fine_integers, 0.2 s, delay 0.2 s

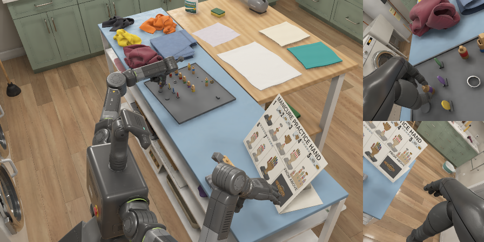R 411 -400 323, 0 0 -100, 100 0 0, 96, tips 15 -12 123, 21 106 124, 4 106 125, -13 107 122, -28 104 102. L 485 675 38, -2 6 -100, 37 -93 -6, 5, tips 15 -31 125, 16 -59 126, 6 -44 74, -10 -40 66, -21 -39 60. Base. Camera -13 -940 1296, 26 69 -68, 92 -40 -5
41124,-39956,32300,-22204,-22209,41,9600,1496,-1204,12307,2111,10564,12424,395,10632,12533,-1254,10667,12163,-2814,10435,10223,48459,67478,3810,-30229,-5833,145,546,1487,-3091,12494,1560,-5917,12644,622,-4358,7441,-964,-4016,6634,-2108,-3902,5996,0,0,0

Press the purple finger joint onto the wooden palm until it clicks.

41166,-39928,32279,-22198,-22200,44,9600,1492,-1200,12307,2112,10562,12425,393,10631,12533,-1256,10666,12164,-2816,10434,10224,48516,65275,7570,-30348,-5249,152,0,1679,-4243,12060,1767,-4852,12190,624,-4374,7036,-961,-4016,6219,-2019,-3956,5582,1,8,1
